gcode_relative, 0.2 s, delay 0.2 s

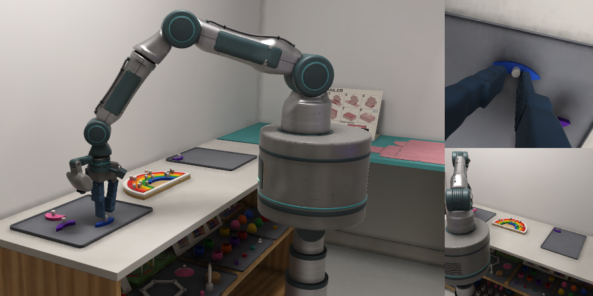R 632 183 801, -1 0 -100, 43 90 0, 18. Base. Camera 113 1530 1332, 11 -97 -23, -99 -12 2

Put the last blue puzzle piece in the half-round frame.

G91 G1 X0.3 Y-0.7 Z-2.9
